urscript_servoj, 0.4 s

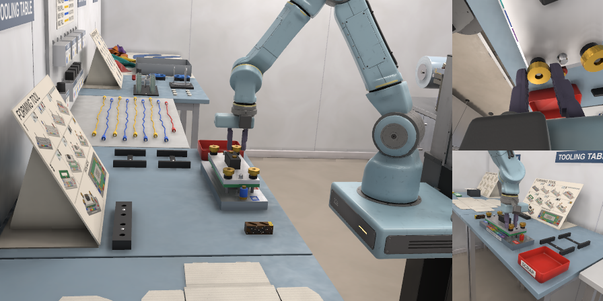R joints 38 25 21 123 -26 40 -102, 440 -143 88, 0 0 -100, 100 -7 0, 26. Torso joints 511. Base. Camera 748 1255 480, -18 -94 -27, -98 17 7
servoj([0.6616, 0.4333, 0.3723, 2.1503, -0.4459, 0.6998, -1.7798])
rq_move(161)
set_torso([0.511])
set_base([0.000, 0.000, 0.0000])

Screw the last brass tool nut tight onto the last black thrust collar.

servoj([0.4382, 0.4170, 0.1314, 2.1379, -0.2754, 0.6958, -0.9961])
rq_move(255)
set_base([0.000, 0.000, 0.0001])
